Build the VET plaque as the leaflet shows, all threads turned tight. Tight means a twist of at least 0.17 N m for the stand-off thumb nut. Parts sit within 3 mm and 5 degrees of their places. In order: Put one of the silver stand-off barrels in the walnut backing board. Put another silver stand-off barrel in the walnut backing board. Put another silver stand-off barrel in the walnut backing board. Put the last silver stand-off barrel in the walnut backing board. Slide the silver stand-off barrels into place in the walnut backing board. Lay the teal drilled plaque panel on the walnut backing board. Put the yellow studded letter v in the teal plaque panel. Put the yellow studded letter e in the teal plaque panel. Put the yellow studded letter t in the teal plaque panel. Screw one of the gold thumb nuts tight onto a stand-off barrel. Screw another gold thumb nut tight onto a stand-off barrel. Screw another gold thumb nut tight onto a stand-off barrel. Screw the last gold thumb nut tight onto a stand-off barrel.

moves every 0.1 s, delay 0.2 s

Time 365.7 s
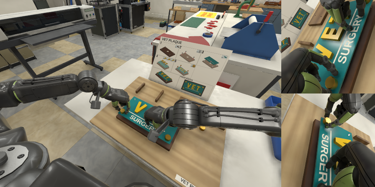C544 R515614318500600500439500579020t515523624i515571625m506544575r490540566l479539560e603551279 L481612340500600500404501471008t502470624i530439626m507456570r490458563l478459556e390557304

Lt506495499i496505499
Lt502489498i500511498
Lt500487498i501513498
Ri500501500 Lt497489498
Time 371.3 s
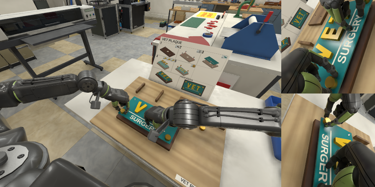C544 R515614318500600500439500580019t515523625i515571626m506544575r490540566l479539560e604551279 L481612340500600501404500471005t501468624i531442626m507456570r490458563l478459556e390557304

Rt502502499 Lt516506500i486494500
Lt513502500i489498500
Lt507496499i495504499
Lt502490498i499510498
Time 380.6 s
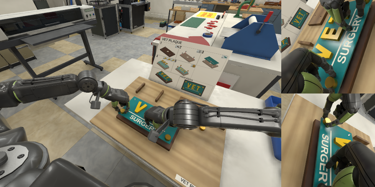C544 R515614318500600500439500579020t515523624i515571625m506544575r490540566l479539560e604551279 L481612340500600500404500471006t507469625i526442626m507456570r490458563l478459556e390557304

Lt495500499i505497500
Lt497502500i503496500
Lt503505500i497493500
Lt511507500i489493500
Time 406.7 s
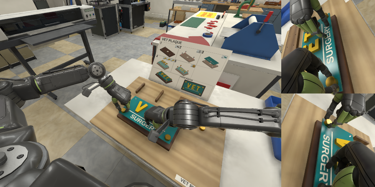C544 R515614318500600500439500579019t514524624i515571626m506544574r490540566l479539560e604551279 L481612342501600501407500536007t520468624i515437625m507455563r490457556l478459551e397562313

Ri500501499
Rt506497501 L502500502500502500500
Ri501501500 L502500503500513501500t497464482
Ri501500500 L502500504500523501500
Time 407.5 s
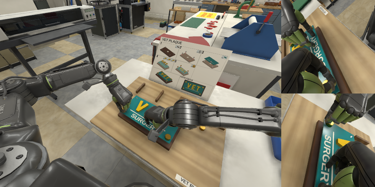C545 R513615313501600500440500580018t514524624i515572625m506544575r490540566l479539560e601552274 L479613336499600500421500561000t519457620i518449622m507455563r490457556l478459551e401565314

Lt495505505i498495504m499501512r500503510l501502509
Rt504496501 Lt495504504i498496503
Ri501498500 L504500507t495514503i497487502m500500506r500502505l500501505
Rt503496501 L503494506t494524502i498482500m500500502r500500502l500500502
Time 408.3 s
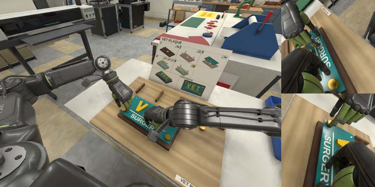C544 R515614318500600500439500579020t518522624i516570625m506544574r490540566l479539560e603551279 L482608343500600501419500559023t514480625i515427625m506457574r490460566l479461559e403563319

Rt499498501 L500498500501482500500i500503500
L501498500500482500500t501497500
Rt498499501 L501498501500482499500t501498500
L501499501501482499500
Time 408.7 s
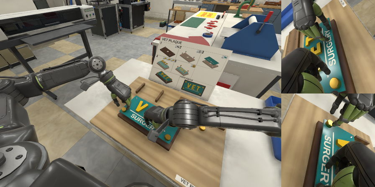C544 R515614318500600500439500580020t518522625i515570625m506544574r490540566l479539560e604551279 L481607343500600501407500536022t514479624i515428625m506457574r490460566l479461560e399562315

Rt497499501 L500499500501482500500
L500499501500482500500
Rt497499501 L501499501500482499500
Rt497499501i499500500 L501499501501482499500
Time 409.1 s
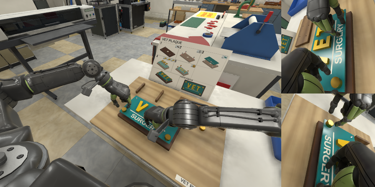C544 R515614318500600499439500580020t517523625i515570625m506544574r490540566l479539560e604551279 L481607343500600502400500509020t515477624i515429625m506457574r490460566l479461560e394560310

Rt497499500 L500499501501482500500
Rt497498500 L501500501500483500500
Rt496498500 L501500502500484500500
Ri501500500 L501499501500490500500
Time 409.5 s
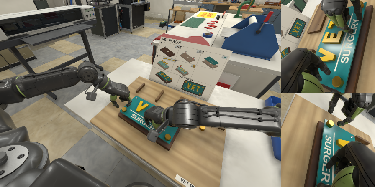C544 R515614318500600499439501580019t516523625i514571625m506544574r490540566l479539560e604551280 L481607344500600503402501482020t515477624i515429625m506457574r490460566l479461560e391558307

R504514499 L501499500500496500500
L501500501
R504514499
hold
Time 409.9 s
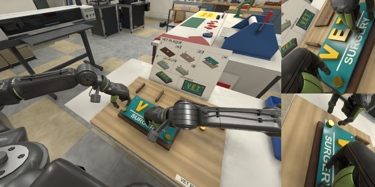C544 R515614318500600500440500580019t516523624i515571625m506544574r490540566l479539560e604551279 L481606344500600503405501470020t515477624i515429625m506457574r490460566l479461560e390557305

hold
L503506498499500500500
Rt496499501 L505511497498501500500
L505513498
L502512499
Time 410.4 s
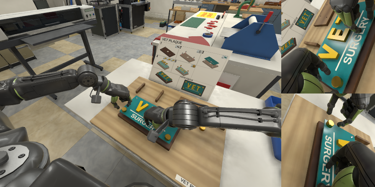C544 R515614318500600500440500580019t516523624i515571625m506544575r490540566l479539560e604551279 L482608343501600501405501470020t515477624i515429625m506457574r490460566l479461560e391558305

L501507500
hold
Rt496498500
hold
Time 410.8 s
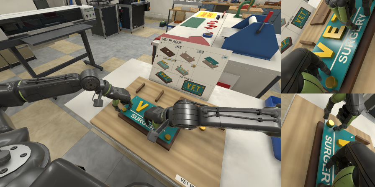C544 R515614317500600499440500580019t515523624i515571625m506544575r490540566l479539560e604551279 L482612343501600501404501471020t515477624i515429625m506457574r490460566l479461560e391559306

Lt500496500i500504500
Ri500500501
Lt500496500i500504500
Rt495499501 L501499501t500497500i500504500
Lt500497500i500504500
Ri500501500 Lt500497500i500504500
Ri500501500 Lt500499500i499500500
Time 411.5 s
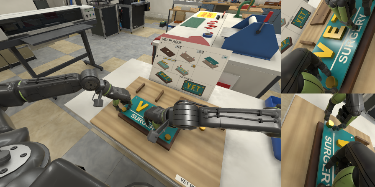C544 R515614317499600500439500580019t515523625i515570626m506544574r490540566l479539560e604552279 L482612343501600501404501471013t515472624i515433625m506457574r490460566l479461560e391559306

Rt495498500 Lt501486496i502515495m500500499r500500499l500500499
Lt503471488i505530487m500500497r500500497l500500497
Ri500501500 Lt505460480i508539479
Lm500500497r500500497l501500497
Lm500500497r500500497l501499498
Lm500500497l501499498
Li508539479m500500497r500500497l500500498
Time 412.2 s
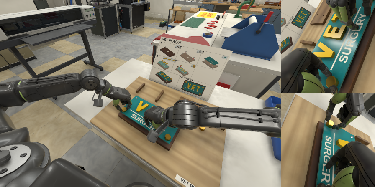C544 R515614317500600500440500580019t515523624i515570625m506544575r490540566l479539560e604551279 L482612343501600501404501471008t516469624i516436625m506456571r490460563l479461557e391559306

Ri500502500 Lm500500497l500500498
Lm500500497r500499497l500500498
hold
Lt504462481m500500497l500499498
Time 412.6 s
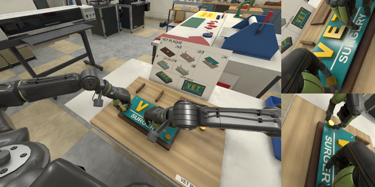C544 R515614317500600500440500580019t515523624i515570625m506544575r490540566l479539560e604551279 L482612343501600501404501471008t516469624i515436625m506456567r490460559l479460554e391559306

Lr499499498
hold
Lm500499499r499499499l500499499
Rt496497500
hold
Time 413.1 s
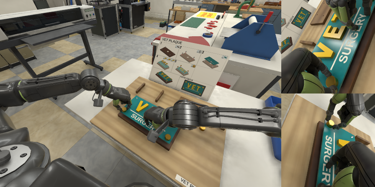C544 R515614317500600499440500580019t515523624i515571625m506544575r490540566l479539560e604551279 L483612343501600501404501471008t515469624i515436625m506456563r490458556l478458551e391559306

Ri500501501
Ri500501501
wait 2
Rt496499501
hold
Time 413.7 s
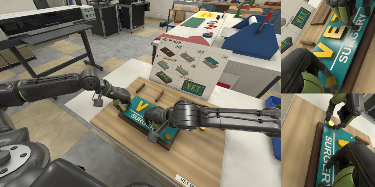C544 R515614317499600500439500580019t515523624i515571626m506544574r490540566l479539560e604552279 L483612343501600501404501471008t515469624i515436625m506455563r490458556l478458551e391559306

hold
L502500501
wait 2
L502499501500512501500e503498505
L502500501500525501500
L502500501500530500500
L502500500499528500500
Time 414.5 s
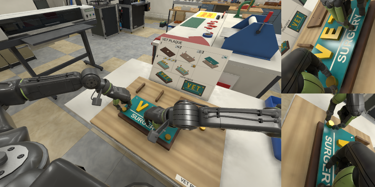C545 R513615312500600500440500580019t515523624i515571626m506544574r490540566l479539560e601553274 L480613339500600501401500483008t517469624i515436625m506455563r490458556l478458551e390560303

L502500500499518500500
Lt498463481r500499500
L500505501500501501500t500467482i507531482
hold
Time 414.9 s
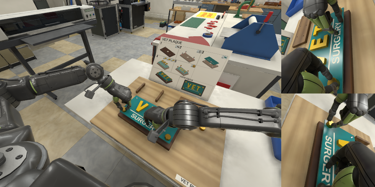C545 R513615312499600500440500580019t515523624i515571626m506544574r490540566l479539560e601553274 L481612338501600501401501515002t521465623i516442623m506455563r490458556l478458551e393561307

L500505501500502501500
L500505502500514501500
L500505502499524501500
L500505501499518501500
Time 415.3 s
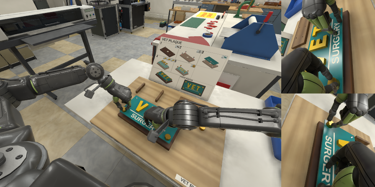C545 R513615312500600500440500580019t515524624i515571626m506544574r490540566l479539560e601553274 L481612339501600502402501520002t522465623i516442623m506455563r490457556l478458551e394562308

hold
hold
L499505500500512502500
Rt497497500 L499505500500523502500
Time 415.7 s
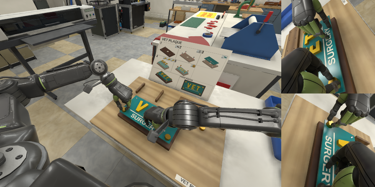C544 R515614317499600500439500580019t515523624i515571626m506544574r490540566l479539560e603551280 L483611344502600501408501539001t526465622i516443623m506455563r490457556l478458551e399562316

Ri500500499 L499505500500518502500
L499505500
hold
hold
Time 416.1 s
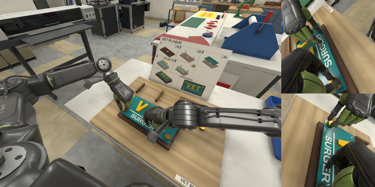C544 R515614317499600500439500579020t515523624i515571625m506544575r490540566l479539560e603552279 L483611344502600501418501558000t527464622i516443623m506455563r490457556l478458551e403564319

Ri499499501 L498498500500499502500t496468484
R504514499 L498492500500498502500t495477490i504522489m500500502r500501502l500501501
Rt497498501 L498491500500492501500t492498499i501503498m500501507r500502506l501501503
Rt497499501 L498494500500486501500t490520505i498483504l501502507
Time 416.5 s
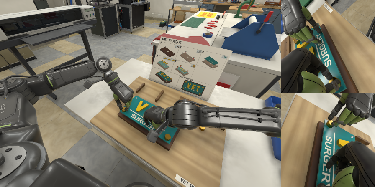C544 R515614317499600500439500579020t515522624i515571625m506544574r490540566l479539560e603551279 L483610344501600501418500557000t527462622i516442624m506455563r490457556l478458551e404564319

R505515499t497500501 L499498499500483501500t490523506i497481504m500501509r500501507l501501504e488492490
L500499500500483500500
Ri500501500 L500500501500483500500t498507501m500500503r500501503l500500502
L500500501500483500500m500499501r500500502
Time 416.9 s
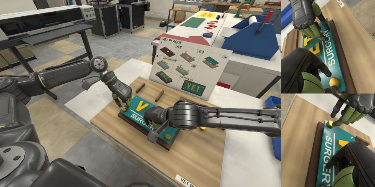C544 R515614317499600500439500579020t514522624i514570625m506544574r490540566l479539560e604552279 L482608343500600501408499539014t516473624i515432625m507457572r490460564l479460556e400561316

Rt498500501 L500499501500483500500r500500501
L500499500500483500500l500500501
Ri501501501 L500500500500483500500
L499500501500484500500
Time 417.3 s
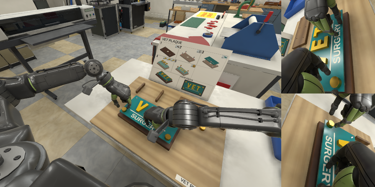C544 R515614317500600500439500579019t515523624i515571625m506544574r490540566l479539560e604551280 L482608344500600501401500514020t515477625i515429625m507456574r490460566l478460558e396559312

L499499501500484500500l501501501
R504515499 L500499501500483500500
L500500500500483500500
Rt497499500 L500500500501484500500
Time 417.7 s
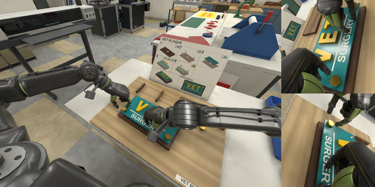C544 R515614318500600500439500580019t515523625i515571626m506544574r490540566l479539560e604551280 L481607344500600501401500489020t515477625i515429625m507456574r490460566l479461559e392558308

L500499501501490500500
L501499501
Ri499501500
hold
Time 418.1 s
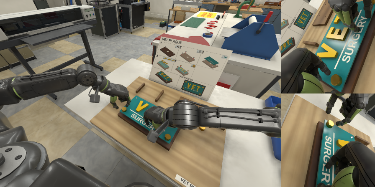C544 R515614318500600500439500580019t515523624i515571626m506544574r490540566l479539560e604551280 L480607344500600501404500470020t515477625i515429625m507456574r490460566l479461560e390557305

L502501501
Ri500501500 L505504500499500500500
L507508499
L506510500
L503510500
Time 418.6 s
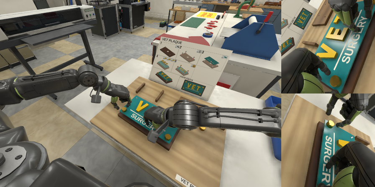C544 R515614317500600500439500580019t515523624i515571625m506544574r490540566l479539560e604551280 L482609344500600501404500471020t515477625i515429625m507456574r490460566l479461560e391557306

L501507500
hold
Rt498499501
hold
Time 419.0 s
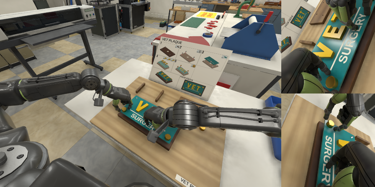C544 R515614317500600500439500580019t515523624i515571625m506544575r490540566l479539560e604551279 L483612343500600500404500471020t515477625i515429625m507456574r490460566l479461560e392558307

Lt500494500i500505500
hold
L501499501i500505500
Lt500495500i500505500
Lt500495500i500505500
Ri500499500 Lt500493498i501507498
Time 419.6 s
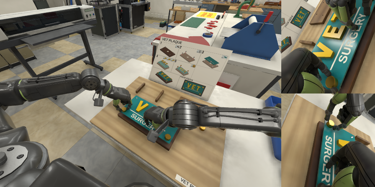C544 R515614317500600499439500580019t515523624i515571625m506544575r490540566l479539560e604551280 L482612343500600500404500471012t515472625i515434625m507456574r490460566l479461560e392558307

Rt498498500 L501500501t502477492i504522492m500500498r500500497l500499498
Lt504464482i507535482m500500497l500500497
Lt505460479i508539479m500500497r500500497l501500497
Lt505460479i508539478m500500497r500500497l501499498
R505514499t498499501 Li508539479m500500497r500500497l501499498
Lm500500497r500500497l500500498
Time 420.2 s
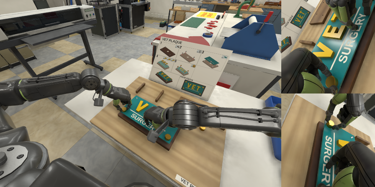C544 R515614317500600500439500580020t515522624i515570625m506544575r490540566l479539560e604551279 L483612343500600500404500471008t516469624i515436625m507456571r490460563l479461557e392558307

Lm500500497r500500497l500500498
Ri500500501
L501499502500500500500t504461480m500500497r500499497l500499498
hold
Ri500501500 Lm500500497l500499498
